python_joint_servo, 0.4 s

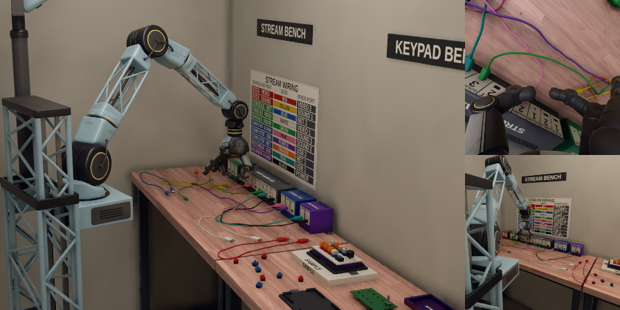R joints -24 38 -21 96 17 48 -113, 752 110 72, 1 0 -100, -33 94 -1, 22, tips 0 -24 158, 30 124 157, 0 22 160, -30 125 157. Torso joints 470. Base. Camera -899 -2158 818, 57 79 -23, 81 -58 1
arm.servo_j([-0.423, 0.658, -0.369, 1.683, 0.294, 0.845, -1.978])
arm.gripper.move(0.022)
arm.move_thumb(0.000, -0.024, 0.158)
arm.move_index(0.030, 0.124, 0.157)
arm.move_middle(0.000, 0.022, 0.160)
arm.move_ring(-0.030, 0.125, 0.157)
torso.move(0.470)
base.move(0.000, 0.000, 0.000)

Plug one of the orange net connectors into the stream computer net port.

arm.servo_j([-0.505, 0.715, -0.310, 1.558, 0.258, 0.896, -1.993])
arm.gripper.move(0.023)
arm.move_index(0.030, 0.125, 0.157)
arm.move_ring(-0.030, 0.125, 0.156)
